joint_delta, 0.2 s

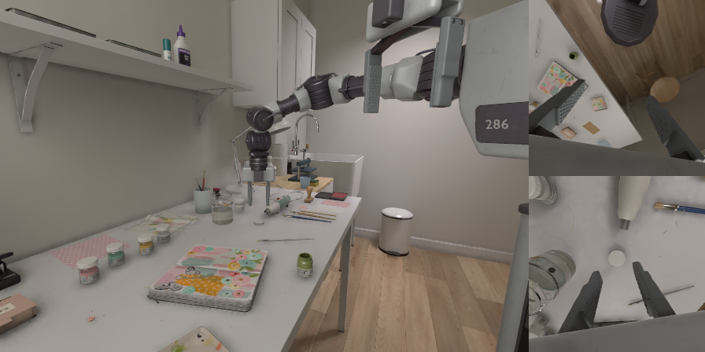R joints 98 72 -124 73 -65 10 21, 410 -591 73, -1 0 -100, -95 31 1, 51. L joints 154 -2 -126 114 -28 45 -150, 377 -29 377, 0 0 -100, 0 100 0, 104. Torso joints 713. Camera 663 256 339, -30 -94 -18, -95 31 0

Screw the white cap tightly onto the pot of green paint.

R433485499479570509509499 L500500500501500499500500
